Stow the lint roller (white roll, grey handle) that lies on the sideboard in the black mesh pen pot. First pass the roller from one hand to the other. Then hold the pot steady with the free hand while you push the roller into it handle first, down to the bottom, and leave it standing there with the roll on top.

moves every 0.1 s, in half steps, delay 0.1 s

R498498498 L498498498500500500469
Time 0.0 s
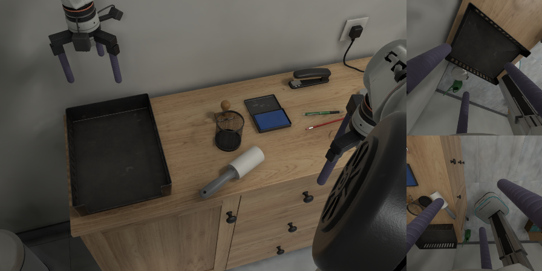C552 R574655351500600500587500451116e531548271 L436657422500600500587500451116e404548339

L508500493500504500500
L519504488500510500500
L536510477500518500500
L552516466500528500500
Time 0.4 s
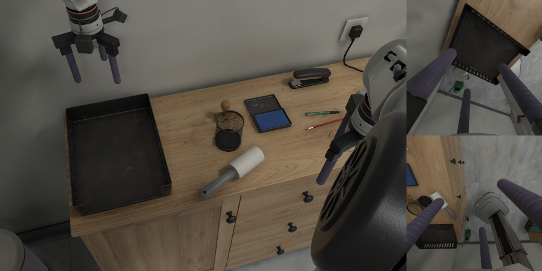C552 R574655351500600500587500451116e531549271 L439658420500600500585500447085e404548339

L562522460500534500500
L566524459500536500500
L565522461500536500500
L565522461500536498500
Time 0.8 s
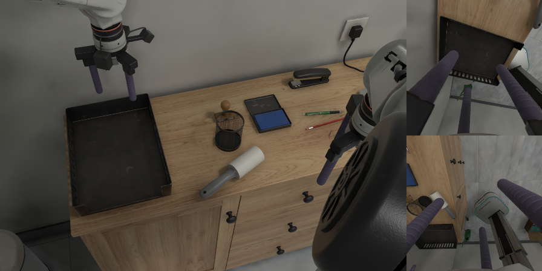C552 R574655350500600500587500451116e531549271 L453663412499600500568500427085e409548339

L564524458500536498500
L564526458500536498500
L564528460500536500500
L565528463500534500500
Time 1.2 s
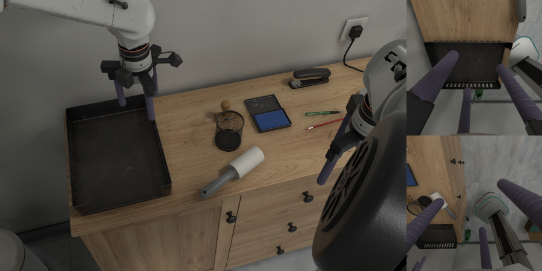C552 R574655350500600500587500451116e531549271 L467669404500600500545500411085e414550339

L563528462500534500500
L563530462500536498500
R498498498 L561532462500536498500
L561532462500536498500
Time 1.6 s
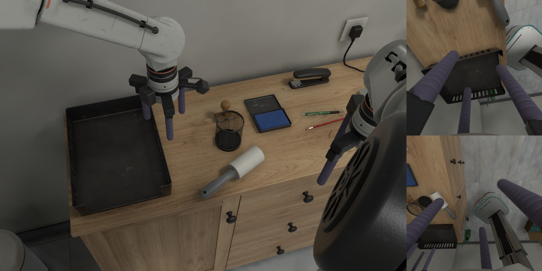C552 R574655350500600500587500451116e531548271 L481676395500600500520500402085e421554341

L561534462500536498500
L559538463500536500500
L556542465500536500500
L554544466500534498500
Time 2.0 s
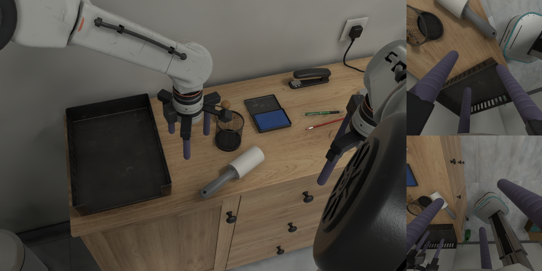C552 R574655350500600500587500451116e531548271 L495684388499600500492500400085e429560342

L552548468500534498500
L547552469500532498500
L540558474500526498500
L533562478500518498500
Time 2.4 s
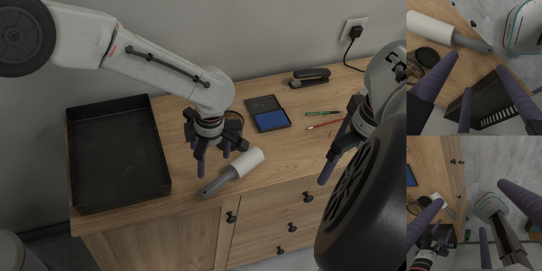C552 R574655350500600500587500451116e531548271 L506696381500600500468500405085e438568344

L521556486
L510540492500502500500
L503522496
hold
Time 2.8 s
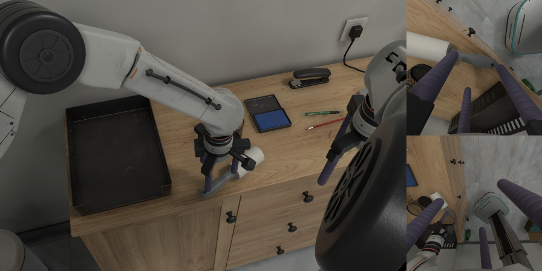C552 R574655350500600500587500451116e531548271 L511707378499600500462499408085e444577346

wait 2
L498498498
hold
L496496497
L496496497
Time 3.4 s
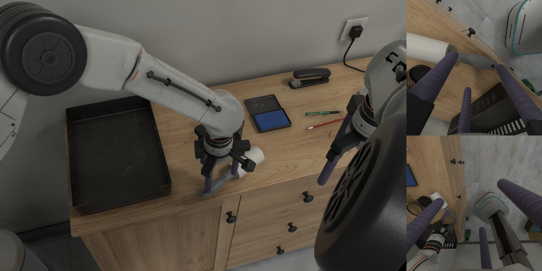C552 R574655350500600500587500451116e531548271 L511708378500600500462500407085e445578346

hold
hold
L498500500
L498508500
L496518499
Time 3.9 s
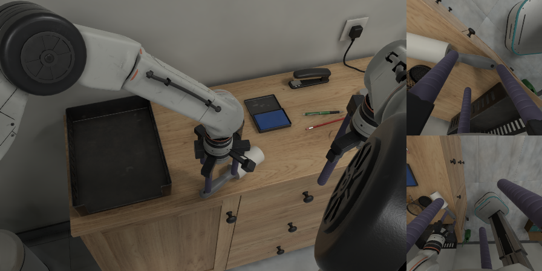C552 R574655350500600500587500451116e531548271 L511707378500600500462500407085e445577346

L496532499
L498544500500502498500
L498544500
L498534500
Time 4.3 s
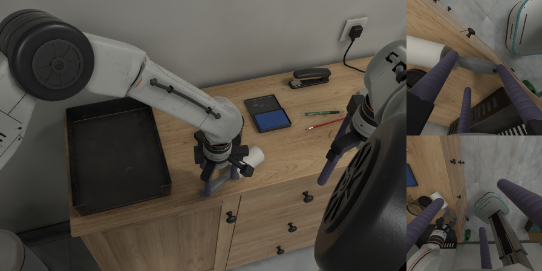C552 R574655350500600500587500451116e531548271 L511714378500600500461500408085e447582347

L496522499
L496512497
hold
hold
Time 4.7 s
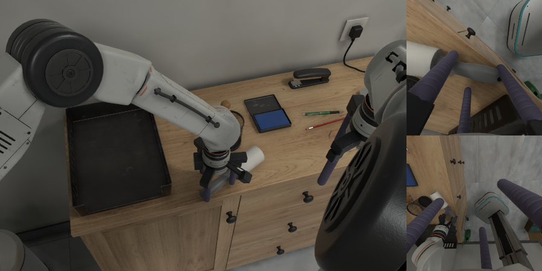C552 R574655350500600500587500451116e531548271 L511720378500600500461500408085e448586348

L498498500502500500460
L498498500502500500460
L498498500500500500460
L498498500500500500460
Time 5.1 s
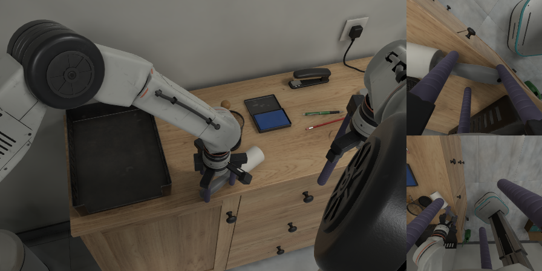C552 R574655350500600500587500451116e531548271 L511721378500600501461500408076e449586348

L498498500500500500460
L498498500500500500460
L498498500500500498490
L498498498500500498490
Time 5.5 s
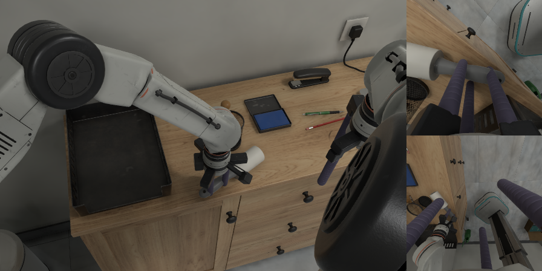C552 R574655350500600500587500451116e531548271 L511721378500600500461500408042e449586348

L496496497500500500490
hold
L498498500
hold
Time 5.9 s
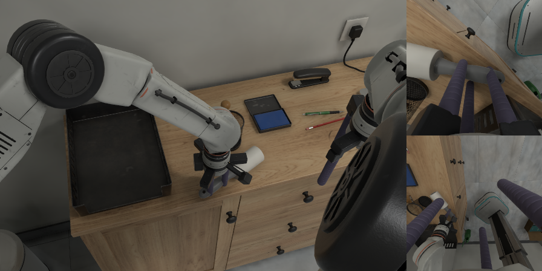C552 R574655350500600500587500451116e531548271 L511721378500600500461500408042e448586348

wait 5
L498496502
hold
hold
hold
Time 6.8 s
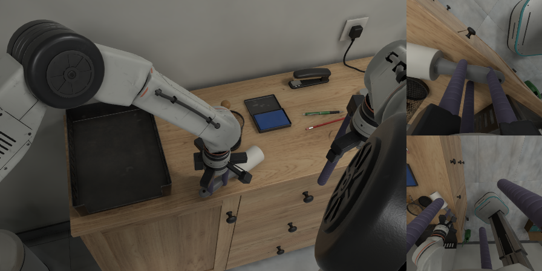C552 R574655350500600500587500451116e531548271 L511721378500600500461500408042e448586348

R491498506503502505500 L498484500504500493500
R484496517505506513500 L502468502509502486500
R475496530510510522500 L505448505513504476500
R469496541515514528500 L507436508516506471500
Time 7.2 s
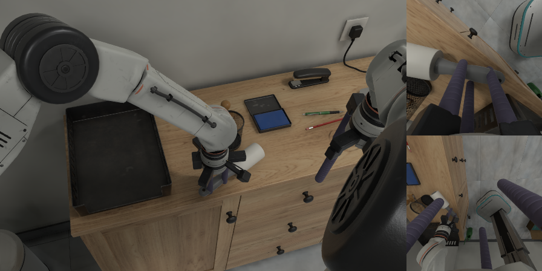C552 R573655352495600502586505449116e533549271 L511718379505600503461505408042e447582347

R466496546516514532500 L507428514519506467500
R463496548515514534500 L508426520519506467500
R465496548516516532500 L511428527519506467500
R465494548516516532500 L511432533519506467500
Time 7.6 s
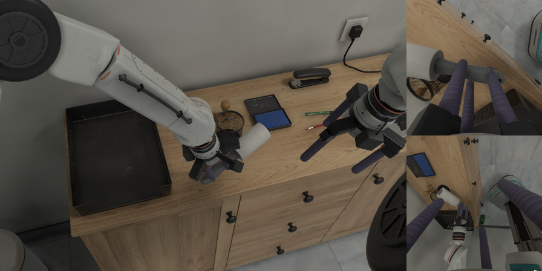C552 R565654364471594516575533442116e546557271 L513701382531593517461529413042e436564342

R463492548515514534500 L512436539519506467500
R464492546515514534500 L515440546520506465500
R466494546516516532500 L516448552520506465500
R466492546516516532500 L514454558520506465500
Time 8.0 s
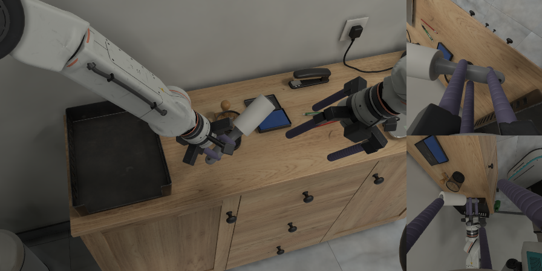C552 R559653373453584528559553439116e553563270 L517689390551582527465548419042e431560341

R466490546515516534500 L516460563520506465500
R466490546515516534500 L517468567520506465500
R466492546516514532500 L516476569520506465500
R466492544516514532500 L516482569522504466500
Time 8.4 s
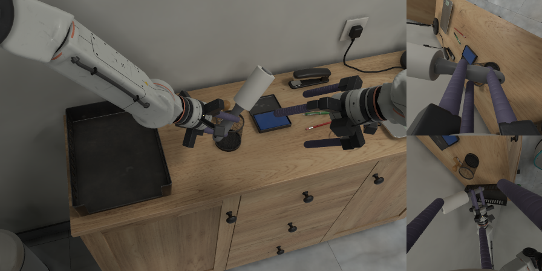C552 R552652383439566543536572440116e560571270 L521681404571561534476567429042e425564349

R466490544515516534500 L515486564522504466500
R466488544515516534500 L514488558520506465500
R467488542516516532500 L509488543520506465500
R467490542516516532500 L505490526520506465500
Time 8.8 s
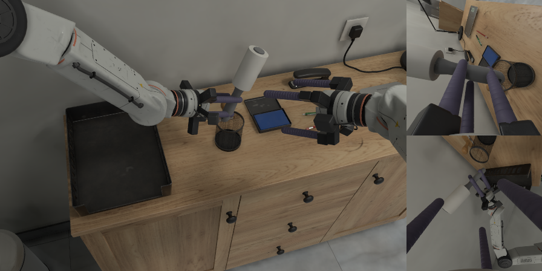C552 R545650394430544556510584446116e567580270 L525678419585536538492580441042e420577360

R467490542515516534500 L502488509520506465500
R467490540515516534500 L500488500519506467500
R467488540516516532500 L498490498514504474500
R470488537516514530500 L498492498510502484500
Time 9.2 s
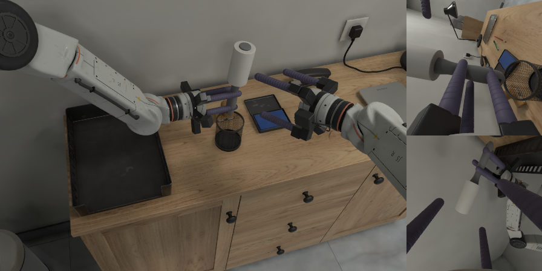C552 R538649404430520568483588456116e572592271 L526676422592508537511588453042e417591367

R476492528513512525500
R484494517508508518500
R491494506 L498496498500502498500
R496496501502502502500 L498496498
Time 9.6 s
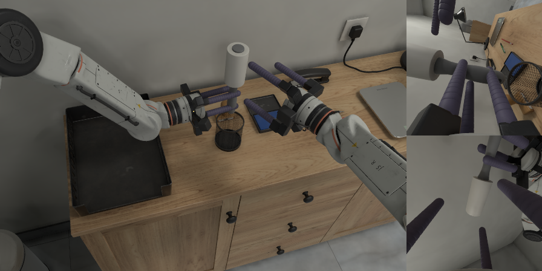C552 R533647411434501575463587466116e574603273 L526676422593500536517589457042e417595369

L498498498500500500500
hold
hold
hold
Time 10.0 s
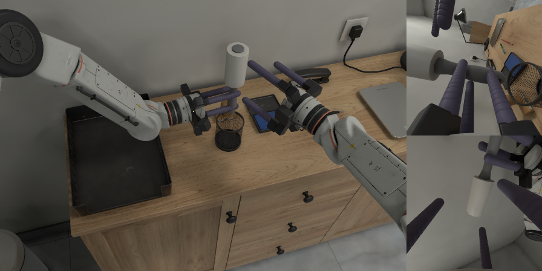C552 R533647411435500576462587467116e574604273 L526676422593500536517589457042e417595369

hold
R497496495
R495494495e494496509
hold
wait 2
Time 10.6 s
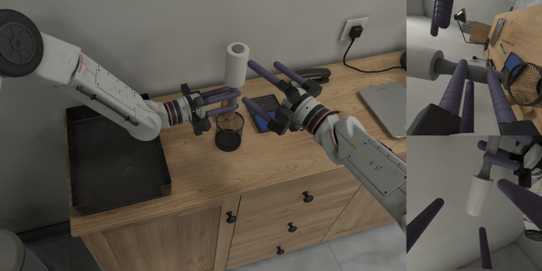C552 R533647411435500576462587467116e574603273 L526676422593500536517589457042e417595369

R490498508
R480500518
R466500534
R456500546
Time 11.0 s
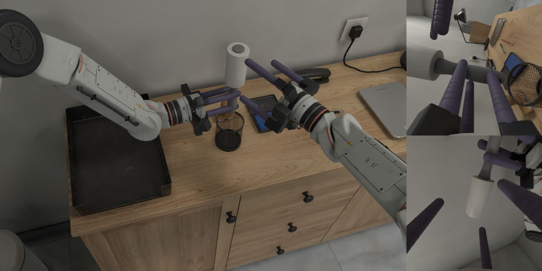C552 R531647413435500576462587467116e573603275 L526676422593500536517589457042e417595369

R456498546500500498500
R464498535
R477498522 L498496498
R488496510
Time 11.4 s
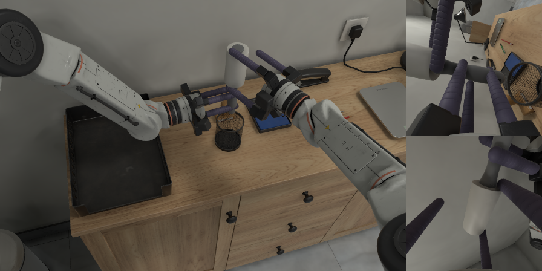C552 R522647423434500575463587467116e566605284 L526676422593500536517589457042e417595369

R495496503
hold
hold
R498498498500500500460
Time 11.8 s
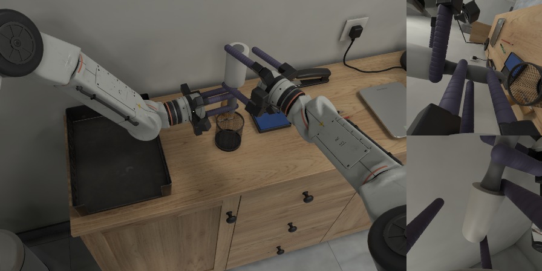C552 R521647425434500575463587467116e565606286 L526676422593500536517589457042e417595369

R499498496500500500460
R499498496500500500460
R498498498500500500479
hold
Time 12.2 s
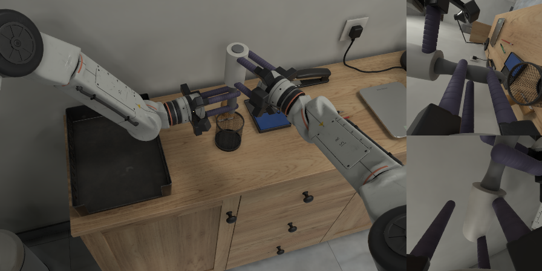C552 R521647424434500575463587467074e565606286 L526676422593500536517589457042e417595369

hold
R498498498500500500494
hold
hold
L498496498500500500538
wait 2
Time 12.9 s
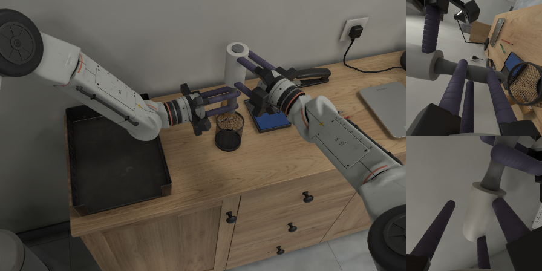C552 R521647425434501575463587467073e565606286 L526676422593500536517589457047e417595369

hold
hold
hold
L495498497
L491498494
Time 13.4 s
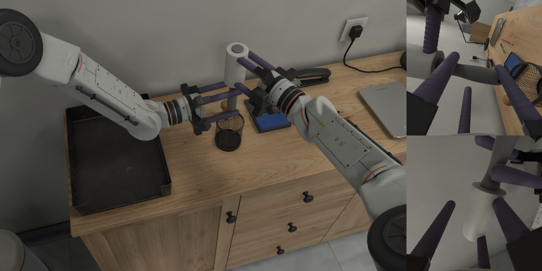C552 R521647425434501575463587467073e565606286 L525676422593500536517589457080e417595369

L483500492499502504500
L474504488496506509500
L468508485490512516536
L468512485487516524500
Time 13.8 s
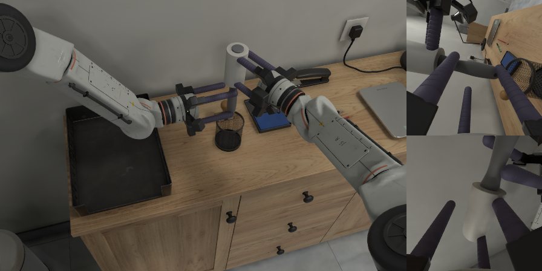C552 R521647425434500575463587467073e565606286 L521677421594505533511588454080e415592369

L470520490486518530500
L473524492484518529500
L474528497484518529500
L477530501485518532500
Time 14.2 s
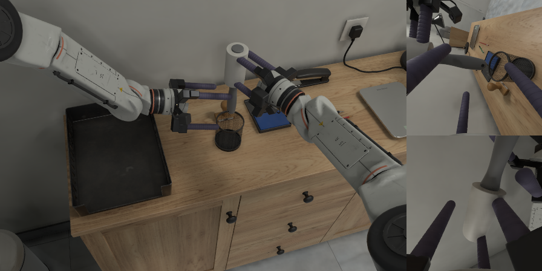C552 R521647425434500575463587467073e565606286 L515681419594528519487582444116e413584366

L483532505485520532500
R499496496 L487532505484520529500
L491536506483518531500
L492534507483518531500
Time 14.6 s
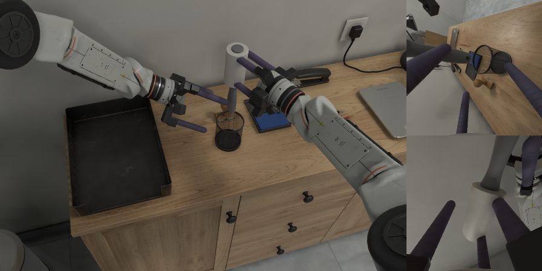C552 R521647424434501575463587467073e565606286 L511689421587550501461569440116e421583363

L494534507484518529500
L496532509486518530500
L498530508486516528500
L498526508486514526500
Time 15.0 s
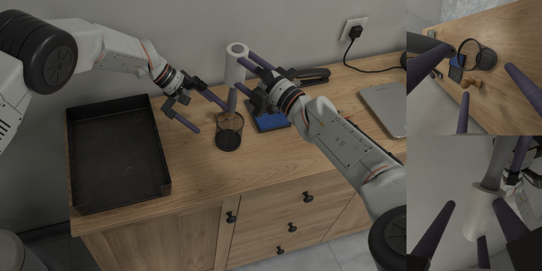C552 R521647424434501575463587467073e565606286 L511698423570569480436548440116e436595361

L496524507489514524500
L496516507492512519500
L498512502493508513500
hold
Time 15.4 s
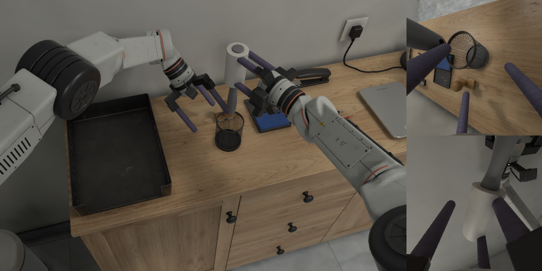C552 R521647424434501575463587467073e565606286 L510702425558576470425534443116e440607362

hold
L499496496500500500500
hold
L498498498
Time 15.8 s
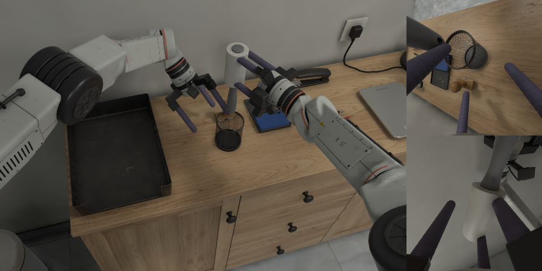C552 R521647424434500575463587467073e565606286 L511702425556577469424532443116e440611362

hold
L498498498
L504502493
L511508488
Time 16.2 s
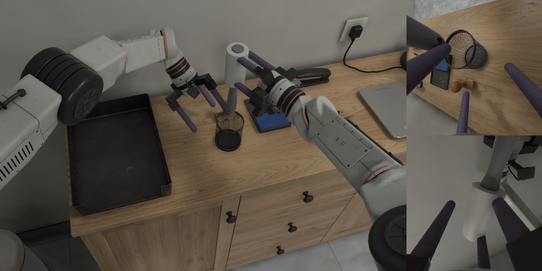C552 R521647424434500575463587467073e565606286 L511703425556577469424532443116e440611362

L522516482
R498498498 L531520480
L531520480500500498500
L526516483
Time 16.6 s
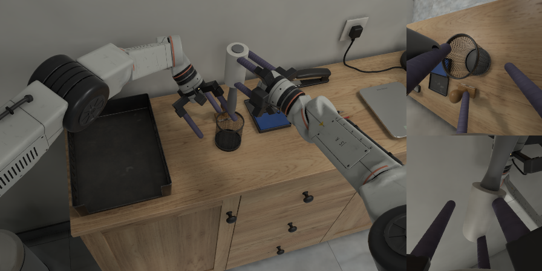C552 R521647424434501575463587467073e565606286 L516707422556577468424532443116e442614361

L515510489
L506504491
hold
hold
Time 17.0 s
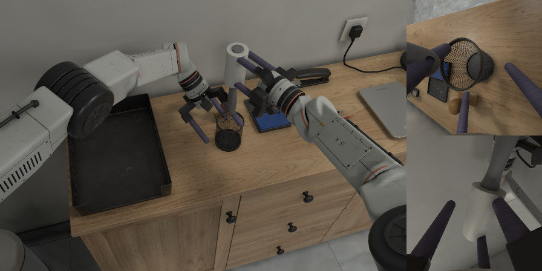C552 R521647424434500575463587467073e565606286 L520709420556576468424532443116e444617360

hold
L498496498500500500474
hold
L497498495
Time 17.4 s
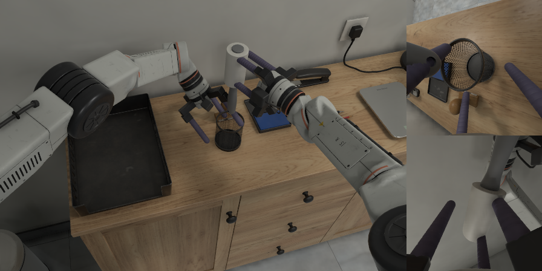C552 R521647424434500575463587467073e565606286 L520709420556576468424532443111e444617360

hold
hold
hold
R498500498
R498504498
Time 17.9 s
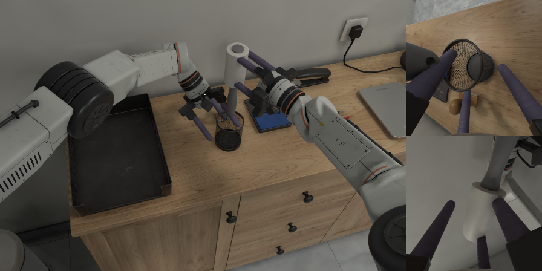C552 R521647424434500575463587467073e565606286 L520709420556576468424532443092e444617360

R499512496
R499520496
R499530496502500502500
R498540498
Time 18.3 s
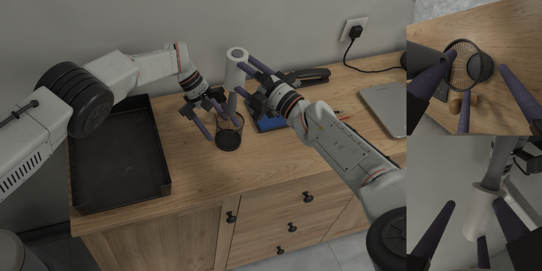C552 R521651424434500575463587467073e565608286 L520709420556576468424532443092e444617360

R498556498
R500570498
R498580498
R498578498
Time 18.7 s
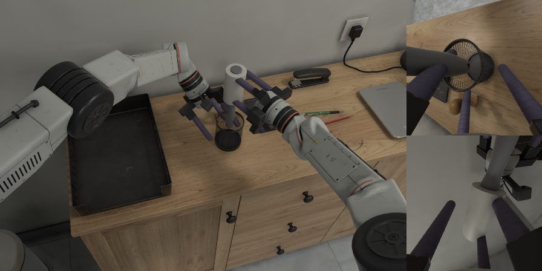C552 R522665424434499575462587467073e564617288 L520709420556576468424532443092e444617360

R496564497e477546522
R498544498e481532514
R496526497
R498516498
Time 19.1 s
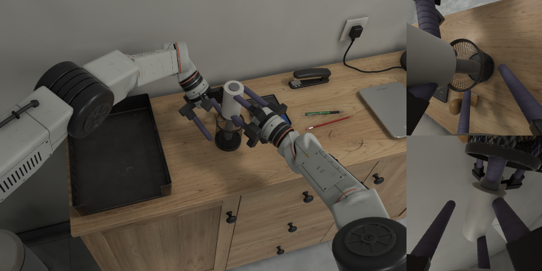C552 R521678424434499575462587468073e561626291 L520709420556576468424532443092e444617360

R498506498
hold
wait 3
L497498493
hold
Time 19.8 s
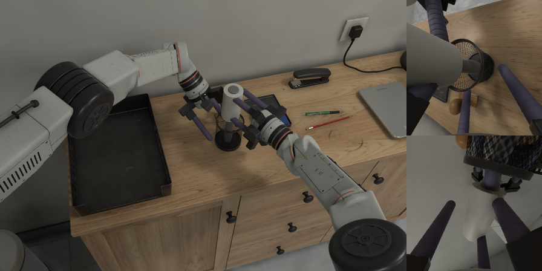C552 R521680424434499575462587468073e561628292 L520709420556576468424532443092e444617360

hold
hold
R498502498
R498504498
R498504498
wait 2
R498504498500500498510
R498504498500500498505
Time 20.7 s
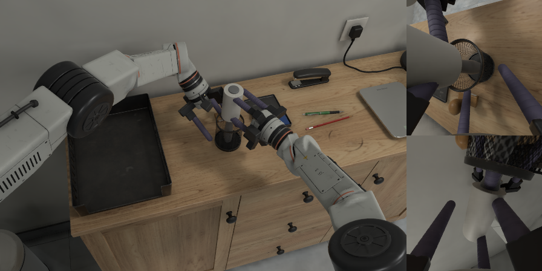C552 R521680424434499575462586467073e561628292 L520709420557576469425532443092e444617360

hold
hold
R498496498502500500538 L499498496500500500524
hold
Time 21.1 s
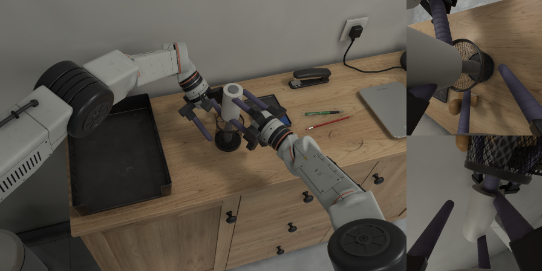C552 R521681424434500575462587467078e561629292 L520709420557576469425532443092e444617360

hold
hold
L496496497
hold
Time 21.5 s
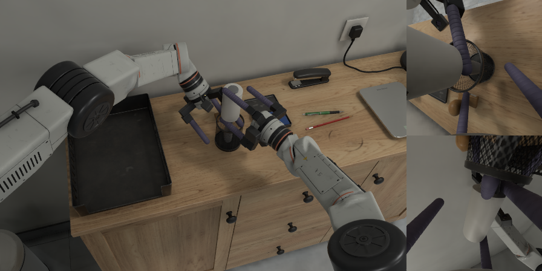C552 R521681424434499575462587468116e561629292 L520709420556576468424532443116e444617360

R504498491 L492488500
R515496477 L480474506
R536494454 L467454513
R555492434 L450432522
